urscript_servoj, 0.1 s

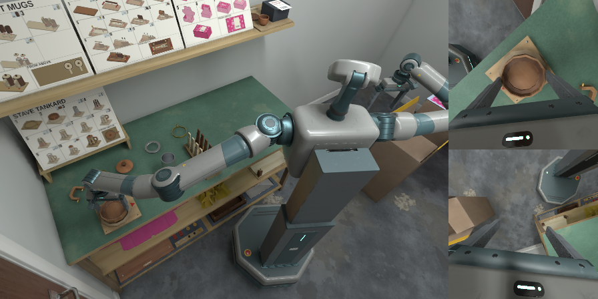R joints 50 89 -24 136 -71 109 -130, 335 -447 357, 0 0 -100, 0 100 0, 128. L joints 105 121 -119 53 94 -72 -68, -17 928 63, 0 0 -100, 2 100 0, 118. Torso joints 813. Base. Camera -603 512 1226, 62 -10 -78, -9 -99 6
servoj([0.8809, 1.5469, -0.4188, 2.3657, -1.2391, 1.8997, -2.2769]) # right
rq_move(0) # right
servoj([1.8243, 2.1125, -2.0814, 0.9293, 1.6452, -1.2627, -1.1793]) # left
rq_move(19) # left
set_torso([0.813])
set_base([0.000, 0.000, 0.0000])

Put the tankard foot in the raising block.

servoj([1.8634, 2.1067, -2.1269, 0.9080, 1.6431, -1.2445, -1.1870]) # left
rq_move(39) # left
set_base([0.000, 0.000, -0.0002])
